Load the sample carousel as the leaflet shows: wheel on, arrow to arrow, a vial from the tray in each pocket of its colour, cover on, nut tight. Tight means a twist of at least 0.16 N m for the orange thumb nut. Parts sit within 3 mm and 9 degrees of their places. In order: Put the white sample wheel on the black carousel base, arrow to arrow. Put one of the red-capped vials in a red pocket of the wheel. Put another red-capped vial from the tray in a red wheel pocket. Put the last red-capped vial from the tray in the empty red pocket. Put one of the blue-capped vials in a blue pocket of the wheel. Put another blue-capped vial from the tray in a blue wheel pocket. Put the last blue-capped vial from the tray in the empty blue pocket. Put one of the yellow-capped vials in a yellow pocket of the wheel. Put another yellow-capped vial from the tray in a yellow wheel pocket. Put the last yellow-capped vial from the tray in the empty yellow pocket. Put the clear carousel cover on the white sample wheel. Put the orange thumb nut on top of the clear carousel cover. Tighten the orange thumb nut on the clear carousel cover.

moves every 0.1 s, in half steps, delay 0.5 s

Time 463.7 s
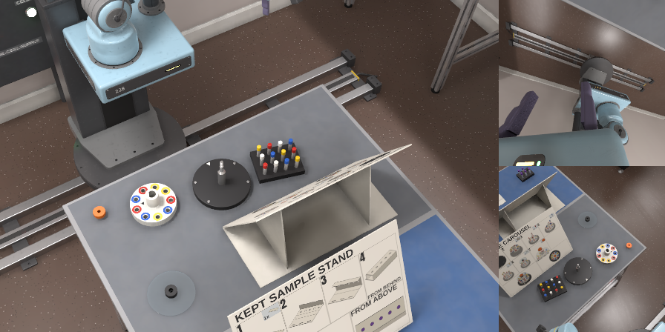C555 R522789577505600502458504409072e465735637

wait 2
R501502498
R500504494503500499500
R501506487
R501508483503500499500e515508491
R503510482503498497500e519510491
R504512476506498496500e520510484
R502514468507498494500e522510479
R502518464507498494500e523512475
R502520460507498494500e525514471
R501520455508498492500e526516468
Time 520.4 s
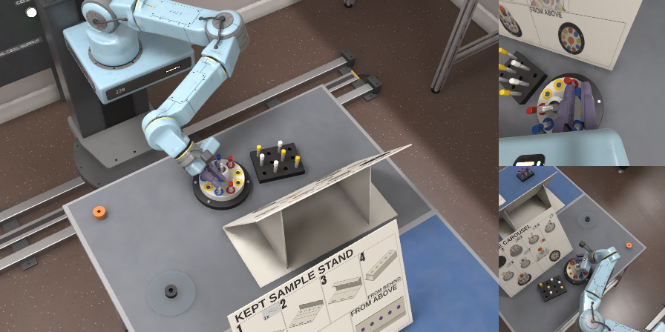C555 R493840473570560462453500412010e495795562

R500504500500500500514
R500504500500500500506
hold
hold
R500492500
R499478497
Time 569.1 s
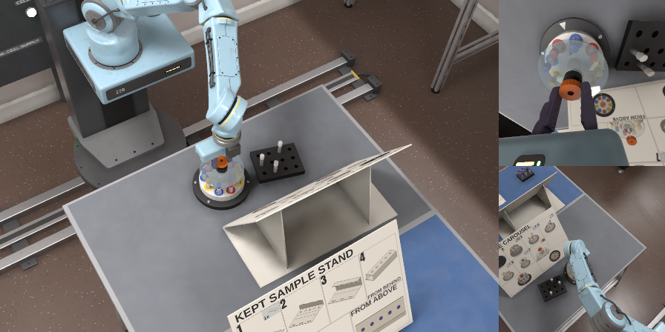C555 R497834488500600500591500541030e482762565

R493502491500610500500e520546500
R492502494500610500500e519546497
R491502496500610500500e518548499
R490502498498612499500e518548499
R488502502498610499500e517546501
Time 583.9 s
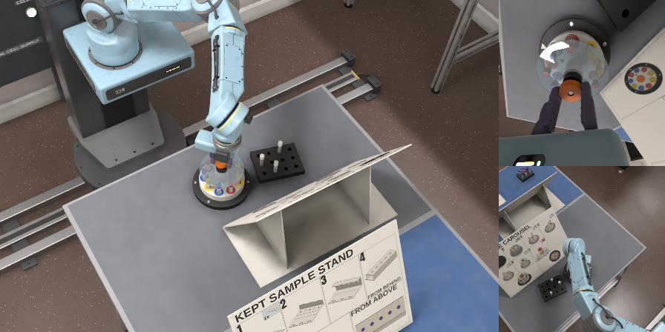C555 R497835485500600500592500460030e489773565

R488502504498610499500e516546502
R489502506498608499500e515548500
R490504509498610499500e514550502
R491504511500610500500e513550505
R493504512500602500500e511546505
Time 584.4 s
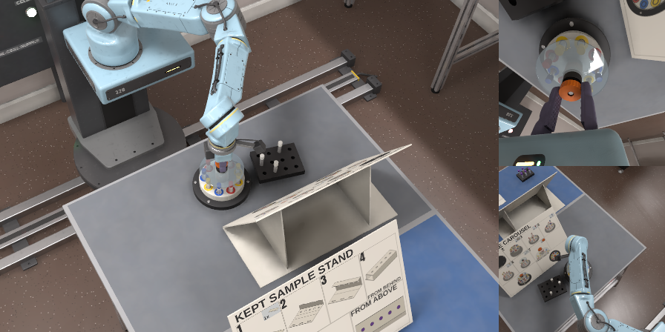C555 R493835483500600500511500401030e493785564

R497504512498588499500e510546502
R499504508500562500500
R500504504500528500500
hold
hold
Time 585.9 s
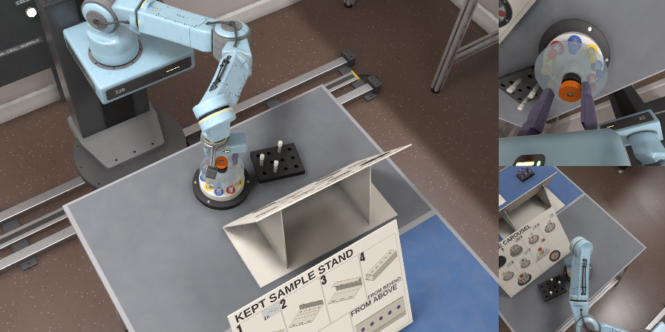C555 R489836486500600500401500484044e498804564

R511498483500398500500e487456490
R514498486500394500500e486456492
R517500490500390500500e486456496
R519498495500392500500e487458499
R520498498499392502500e487458499
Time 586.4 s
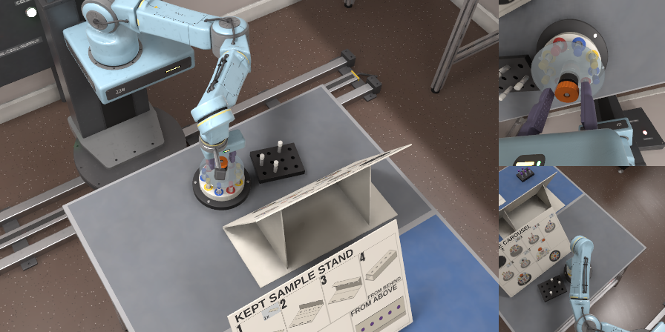C555 R489836484500600500413500451044e497801564

R519500501499394502500e487460501
R519500506500392500500e486460503
R518500510500392500500e487458505
R516498513500394500500e486458507
R513498516500392500500e484456508
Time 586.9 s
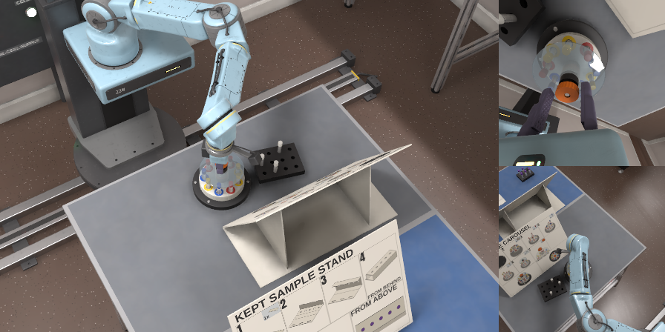C555 R493835481500600500497500400044e494788563

R508500518499392502500e483456510
R502500520499394502500e481456509
R502500522500392500500e477454508
R496498520500390500500e474452506
R490498518499392502500e471454503
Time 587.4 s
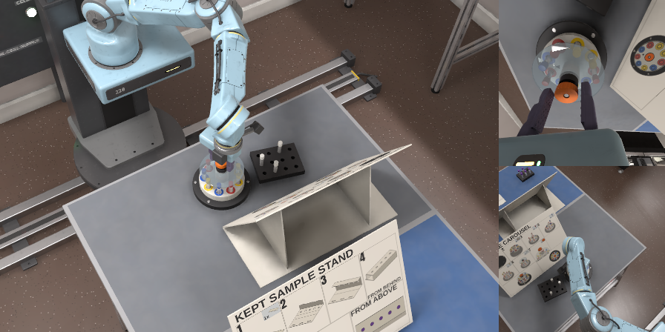C555 R498835484501600500585499447044e490777564

R487500516499394502500e468456500
R485500515500392500500e463458495
R483498510500392500500e461460490
R482498508500392500500e460464488
R480500502500392500500e458468482
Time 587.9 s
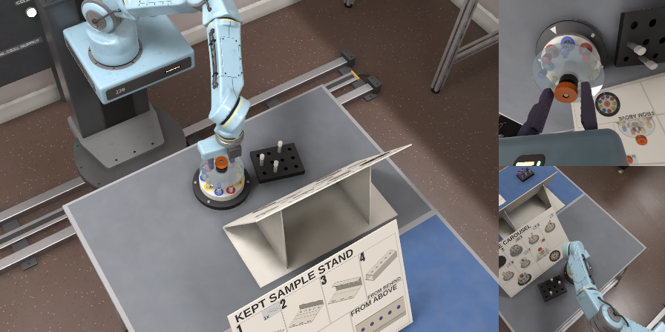C555 R498835489500600500589500547044e484764566

R478500500500396500500e458474480
R483498495500408500500
R487500495500422500500
R495500491500456500500
R501500492500486500460
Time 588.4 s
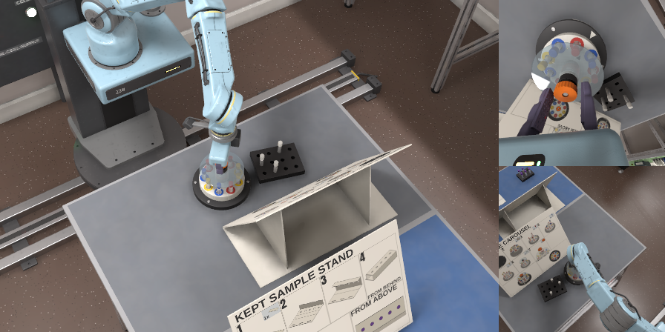C555 R494835492500600500504500600044e473753564

R504500495500498500460
R501500498500502500460
R500500500500502500466
hold
hold
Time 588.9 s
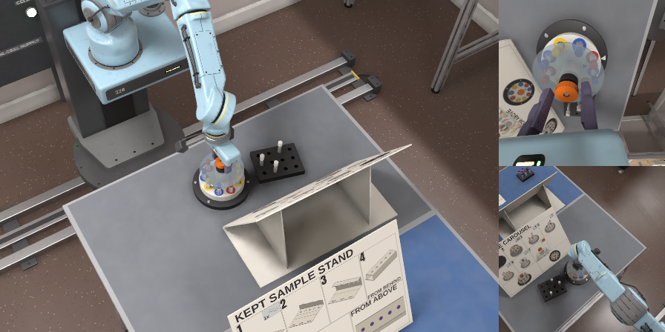C555 R490835490500600500441500581044e464748559

R498500504500506500500
R502500505500534500500
R507500505500566500500
R509500504500588500500e537518520
R512500503500602500500e545524523
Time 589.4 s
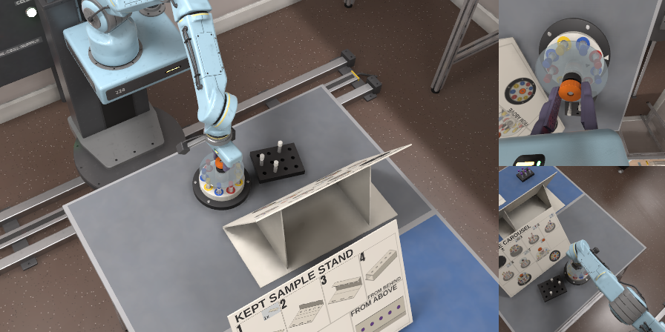C555 R491835489500600500441500581030e465749559

R513500501500608500500e542528520
R513500499500610500500e541532517
R512500496500610500500e540536514
R509500493500610500500e537538509
R508500490500612500500e536542506
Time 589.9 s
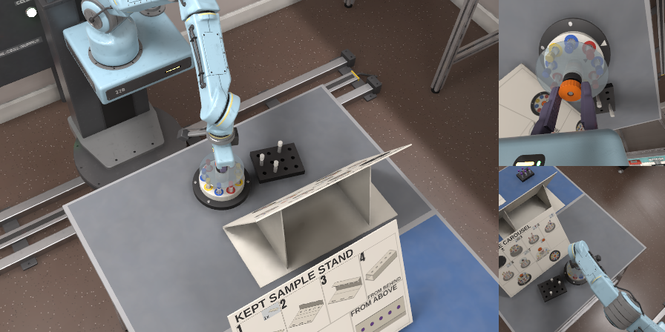C555 R493835490500600500490500600030e469751561

R506500490500612500500e534542506
R505500489500612500500e532544502
R500500489500610500500e528544501
R498500488500612500500e525546497
R496500490500610500500e523546497
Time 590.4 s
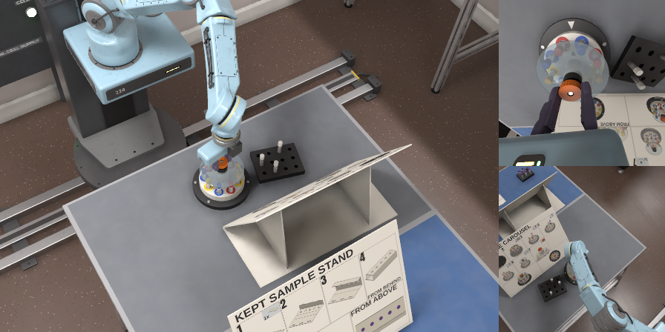C555 R496835488500600500581500559030e480760565

R493500491500610500500e522546500
R492500492498610499500e520546498
R489500495498610499500e520546500
R488500497498608499500e518544499
R487500499498610499500e517544501
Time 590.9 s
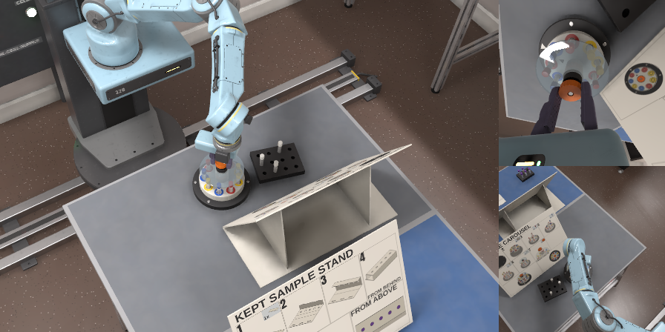C555 R497835485500600500592500460030e488772565

R488500502498610499500e516546502
R489500506498610499500e516548502
R490500509498610499500e516548504
R492500510498608499500e514548504
R493500512498608499500e513548505
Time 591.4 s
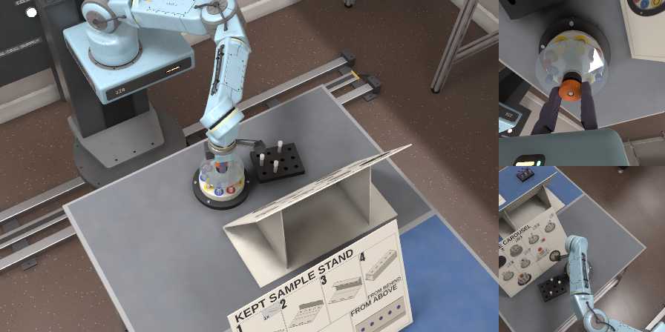C555 R493835482500600500511500401030e493784564

R495500513498592499500e510542502
R497502512500574500500e507536503
R501502507500546500500
R501502503500522500500
R501502503
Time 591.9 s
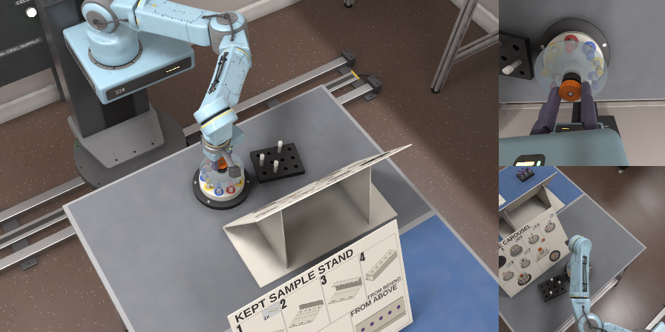C555 R490835484500600500420500439031e497797564

R502502501500504500500
hold
hold
R500502504500524500500
R501502507500544500500
